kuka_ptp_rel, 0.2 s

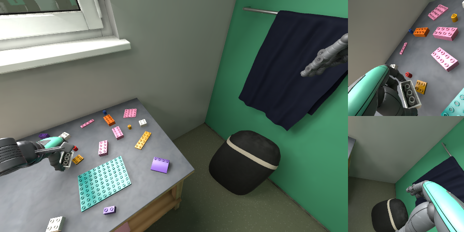R joints 64 110 -19 129 104 -76 32, 396 -339 377, 0 0 -100, 100 0 0, 96, tips 15 -12 123, 21 106 124, 4 106 125, -13 107 122, -28 104 102. L joints 84 90 -97 127 35 -57 69, 451 370 52, -3 10 -99, -97 -23 1, 38, tips 14 -11 124, 15 -83 125, 6 -45 62, -10 -43 56, -22 -41 51. Torso joints 171. Base. Head -4 32. Camera 185 -6 515, 71 -6 -70, -7 -100 2

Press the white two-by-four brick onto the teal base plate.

R: PTP_REL {A1 0.09, A2 0.06, A3 -0.09, A4 0.01, A5 0.04, A6 0.04, A7 -0.04}
L: PTP_REL {A1 -0.98, A2 -1.66, A3 0.18, A4 0.48, A5 -5.37, A6 -7.97, A7 -6.37}
L: GRIP(23.2)
